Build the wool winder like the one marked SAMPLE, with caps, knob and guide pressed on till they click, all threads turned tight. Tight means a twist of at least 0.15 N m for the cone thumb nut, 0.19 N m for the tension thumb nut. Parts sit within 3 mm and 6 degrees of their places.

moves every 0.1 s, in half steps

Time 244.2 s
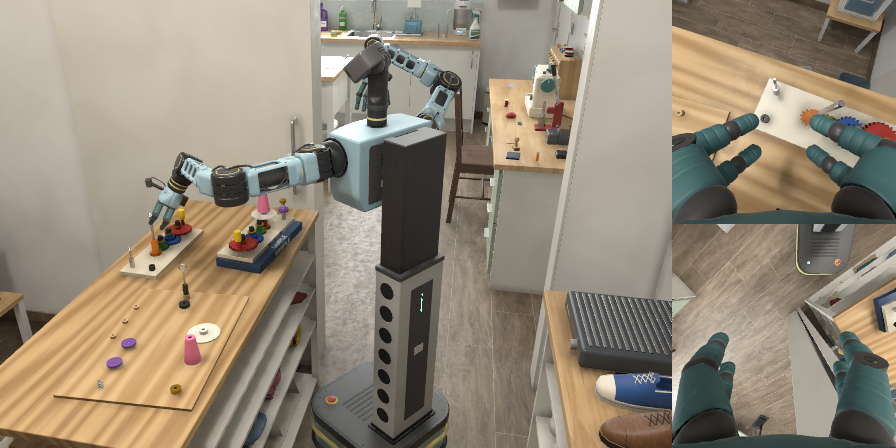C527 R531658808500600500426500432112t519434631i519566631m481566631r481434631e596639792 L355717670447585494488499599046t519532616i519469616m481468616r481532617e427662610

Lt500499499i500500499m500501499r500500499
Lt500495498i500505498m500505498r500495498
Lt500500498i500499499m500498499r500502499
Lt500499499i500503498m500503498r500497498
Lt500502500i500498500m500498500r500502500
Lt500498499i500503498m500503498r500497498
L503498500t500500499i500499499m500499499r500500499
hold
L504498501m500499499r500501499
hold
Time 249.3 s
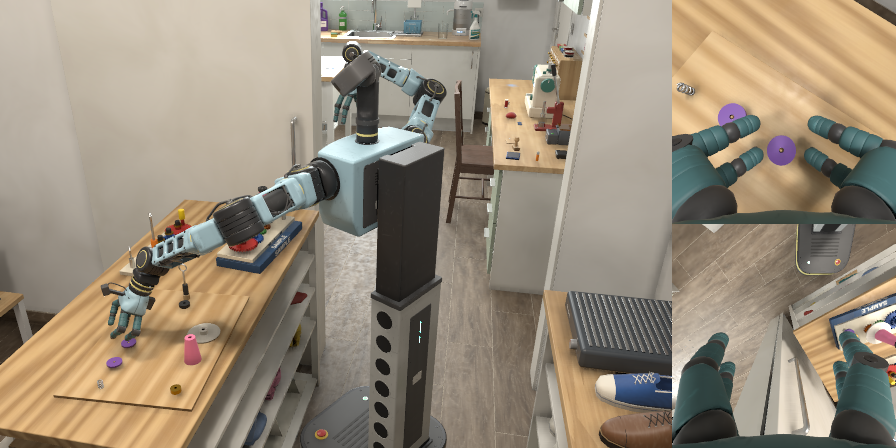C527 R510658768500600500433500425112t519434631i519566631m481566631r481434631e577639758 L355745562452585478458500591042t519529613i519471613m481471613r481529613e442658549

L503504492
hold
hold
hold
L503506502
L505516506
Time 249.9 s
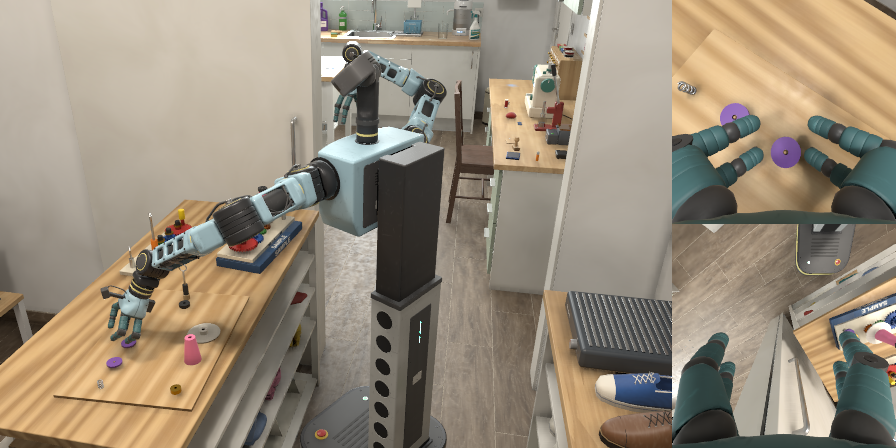C527 R510658768500600500433500425112t519434631i519566631m481566631r481434631e577639758 L355746561452585478457500590042t519529613i519471613m481471613r481529613e442658549

L505528506
L506536505
L505532504
L503524502
hold
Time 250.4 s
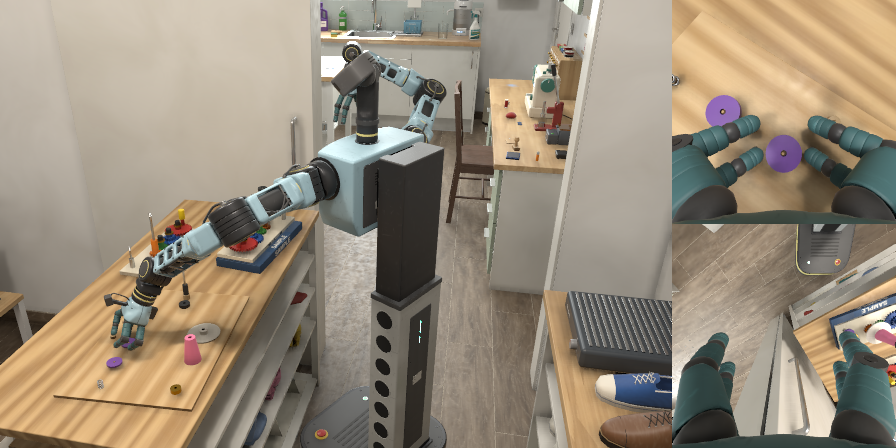C527 R510658768500600500433500425112t519434631i519566631m481566631r481434631e577639758 L356752562452585478457500590042t519529613i519471613m481471613r481529613e439660551

hold
L503500500
hold
hold
L503498500500498500500t500497497i500503497m500503497r500497497
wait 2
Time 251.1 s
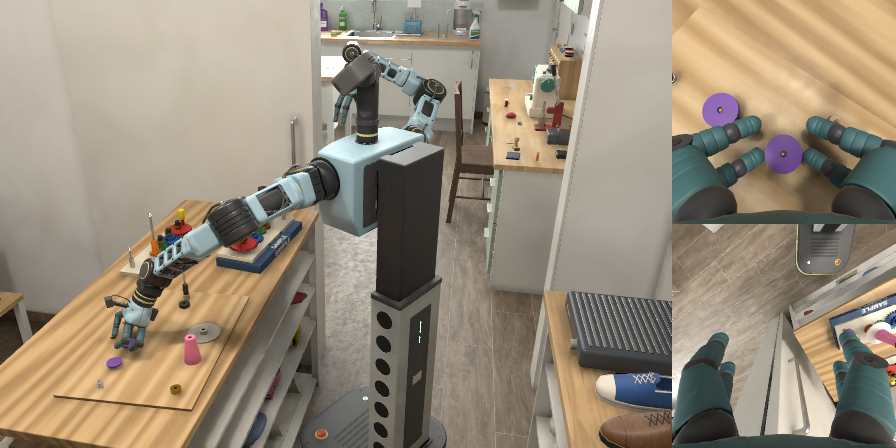C527 R510658768500600500433500425112t519434631i519566631m481566631r481434631e577639758 L356753562452585477457500590038t519527611i519473611m481473611r481527611e439660551

Lt500497498i500503498m500503498r500497498
Lt500496499i500503499m500504499r500496499
Lt500496499i500504499m500500499
Lt500495500m500499500r500501500
Lt500495500i500506499m500499500r500501500
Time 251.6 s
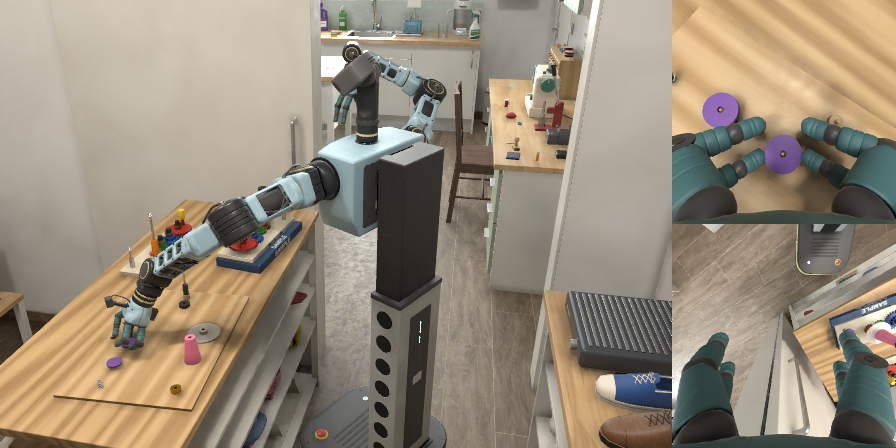C527 R510658768500600500433500425112t519434631i519566631m481566631r481434631e577639758 L356753562452585477457500590030t519522609i519476610m481474610r481524610e439660551

Lt500495500
Lt500495500i500505500
Lt500495500i500505500
Lt500495500i500505500
Lt500495500i500505500
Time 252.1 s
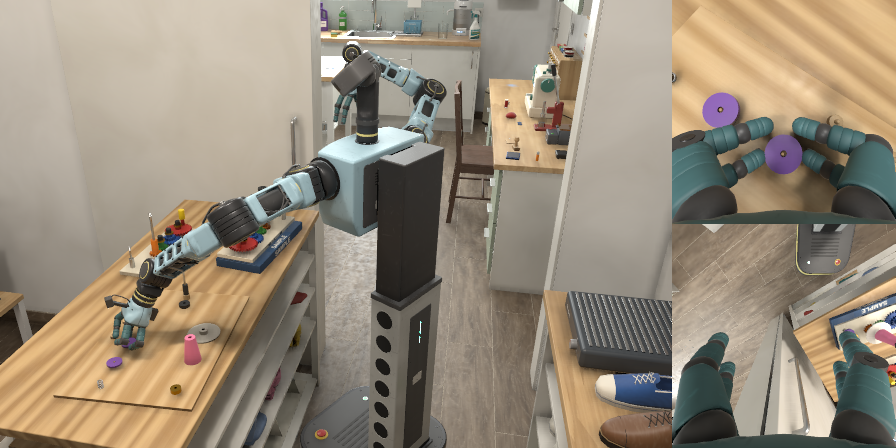C527 R510658768500600500433500425112t519434631i519566631m481566631r481434631e577639758 L356753562452585477457500590014t519514609i519484609m481474610r481526610e439660551

Lt500495500i500505500
Lt500495500i500505500
Lt500495500i500505500
Lt500495500i500505500
Lt500496500i500505500
